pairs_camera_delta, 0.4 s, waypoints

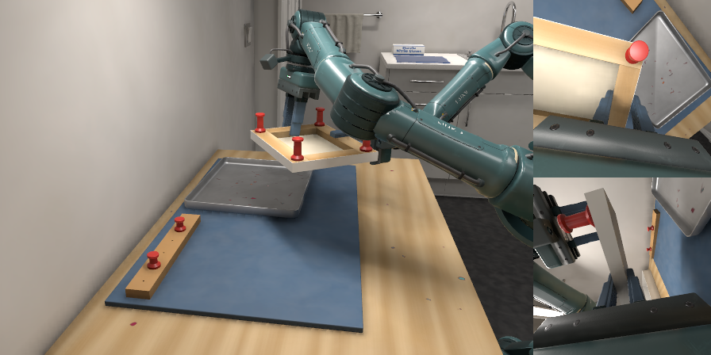R 142 -74 942, -93 14 -35, 1 93 36, 18. L 52 -106 997, -15 94 31, -35 -34 87, 31. Base. Camera 457, 0 -93 -36

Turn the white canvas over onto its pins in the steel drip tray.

R: position x=+0 y=+0 z=+0 grip=-17 | L: grip=+27 | base forward=+0 left=+0 turn_left=+0.0
